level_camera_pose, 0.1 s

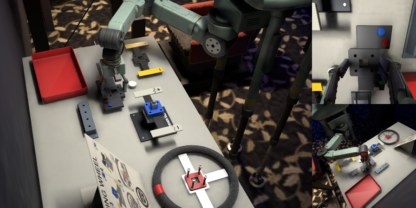R -129 958 1010, 0 100 0, -94 0 -33, 72. Base. Camera 1844, 3 71 70, 100 -4 0
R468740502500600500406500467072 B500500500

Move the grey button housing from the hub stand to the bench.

R468744502500600500406500467085
